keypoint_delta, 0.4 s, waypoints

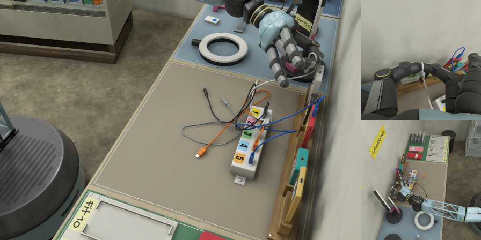R 332 567 715, 63 25 -74, -69 -27 -68, 0, tips 0 -11 159, 30 116 164, 0 8 161, -30 116 164. Camera 721, 0 73 68, 100 1 0

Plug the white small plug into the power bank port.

R453495497522510531526512526t500508496i500488508m500488493r500488508
